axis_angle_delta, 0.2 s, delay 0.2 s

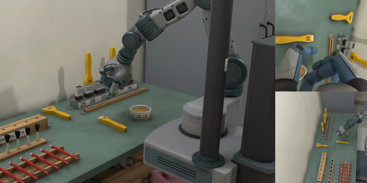R 483 3 122, 50 -1 -87, 62 -70 36, 30, tips 0 -25 158, -15 0 128, 0 24 158, 23 0 97. Base. Camera -534 1012 615, 62 -72 -33, -75 -66 2

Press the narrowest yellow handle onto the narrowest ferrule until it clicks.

position: -3.4 2.1 -3.3; rotation: 0.39 0.26 -0.88 37.9; gripper: 3.0; thumb: 0.0 0.0 0.0; index: -0.3 0.0 -0.3; middle: 0.0 0.0 0.0; ring: 0.1 0.0 0.2
base: 0.0 0.0 0.0
